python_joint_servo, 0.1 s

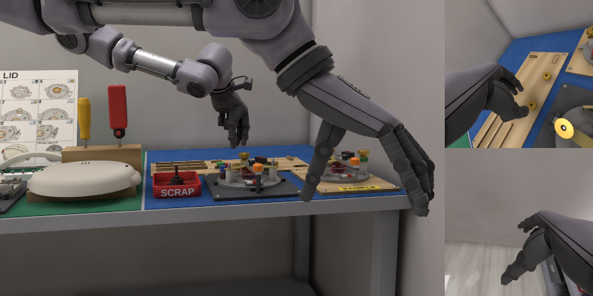R joints 28 -15 58 161 50 -170, 623 -9 113, 0 0 -100, 100 0 0, 96, tips 15 -12 123, 26 105 124, 5 106 125, -16 106 122, -40 102 103. L joints -15 32 86 -7 -71 96, 315 581 72, 1 0 -100, -9 -100 0, 34, tips 15 -22 124, 23 -71 125, 5 -71 125, -11 -40 66, -27 -38 59. Torso joints 756. Base. Camera 627 -523 253, -30 94 -17, 95 30 -1
right.servo_j([0.493, -0.261, 1.005, 2.802, 0.876, -2.960])
right.gripper.move(0.096)
right.move_thumb(0.015, -0.012, 0.123)
right.move_index(0.026, 0.105, 0.124)
right.move_middle(0.005, 0.106, 0.125)
right.move_ring(-0.016, 0.106, 0.122)
right.move_little(-0.040, 0.102, 0.103)
left.servo_j([-0.261, 0.552, 1.508, -0.120, -1.242, 1.671])
left.gripper.move(0.034)
left.move_thumb(0.015, -0.022, 0.124)
left.move_index(0.023, -0.071, 0.125)
left.move_middle(0.005, -0.071, 0.125)
left.move_ring(-0.011, -0.040, 0.066)
left.move_little(-0.027, -0.038, 0.059)
torso.move(0.756)
base.move(0.000, 0.000, 0.000)

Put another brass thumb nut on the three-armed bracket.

right.servo_j([0.494, -0.261, 1.004, 2.803, 0.876, -2.960])
left.servo_j([-0.209, 0.495, 1.389, -0.181, -1.187, 1.682])
left.gripper.move(0.033)
left.move_thumb(0.015, -0.023, 0.124)
